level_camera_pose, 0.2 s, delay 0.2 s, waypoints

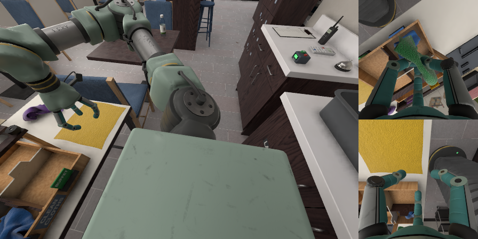R -357 371 265, 0 100 0, 76 0 -65, 59, tips 0 -38 147, 33 19 147, -32 18 147. L -502 315 -104, -5 97 -24, -18 -24 -95, 1, tips 0 12 144, 5 -3 142, -6 -4 142. Base. Head -80 55. Camera 526, 0 82 57, 100 0 0
R411593316500600500576500435059t500500500i500500500m500500500 L374579224495597476482476405001t500500500i500500500m500500500 B500500500 E500500

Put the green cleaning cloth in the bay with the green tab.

R411593316500600499575499434059i499499500 L374579224495597476481476405003t500485491i483510488m516510488 B500417498
